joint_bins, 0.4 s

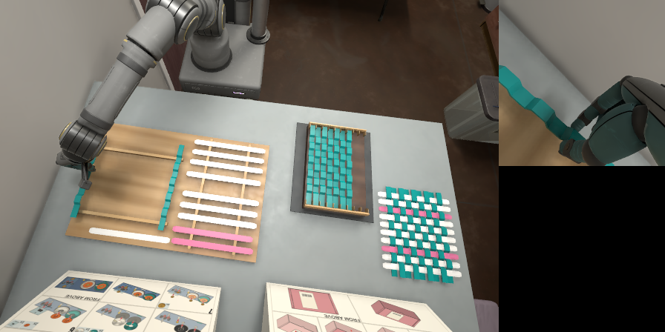R joints -1 45 -31 70 -16 58 79, 544 -261 58, -1 0 -100, -4 -100 0, 6, tips 13 25 105, 13 51 105, 5 37 60. Torso joints 476. Base. Camera 708 170 690, -33 1 -94, -10 99 5

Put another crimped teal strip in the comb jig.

97 84 128 180 107 102 114 11 128 128 128 128 128 128 128 128 128 128 128 128 128
